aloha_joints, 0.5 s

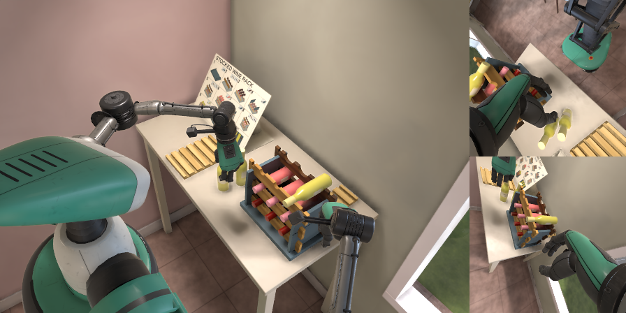R joints 103 69 -83 106 103 -68 -8, 481 -226 333, 1 1 -100, 70 71 1, 27, tips 15 26 125, 24 68 126, 6 67 125, -10 40 66, -22 39 59. L joints 91 48 -83 100 97 -92 -50, 450 190 227, 10 47 -87, 18 86 49, 42, tips 15 -19 124, 24 -75 125, 7 -75 125, -10 -40 66, -22 -39 59. Torso joints 345. Base. Camera 10 -509 1093, 41 58 -70, 82 -57 1
[1.597, 0.844, -1.442, 1.741, 1.689, -1.599, -0.876, 0.43, 0.015, -0.019, 0.124, 0.024, -0.075, 0.125, 0.007, -0.075, 0.125, -0.010, -0.040, 0.066, -0.022, -0.039, 0.059, 1.791, 1.204, -1.442, 1.842, 1.804, -1.191, -0.136, 0.28, 0.015, 0.026, 0.125, 0.024, 0.068, 0.126, 0.006, 0.067, 0.125, -0.010, 0.040, 0.066, -0.022, 0.039, 0.059, 0.345, 0.000, 0.000, 0.000]

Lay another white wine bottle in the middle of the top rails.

[1.438, 1.111, -1.314, 1.620, 1.849, -1.294, -0.801, 0.43, 0.015, -0.019, 0.124, 0.024, -0.075, 0.125, 0.007, -0.075, 0.125, -0.010, -0.040, 0.066, -0.021, -0.039, 0.059, 1.790, 1.204, -1.442, 1.842, 1.804, -1.191, -0.136, 0.28, 0.015, 0.025, 0.125, 0.024, 0.068, 0.126, 0.006, 0.068, 0.125, -0.010, 0.040, 0.065, -0.021, 0.039, 0.059, 0.344, 0.000, 0.000, 0.000]
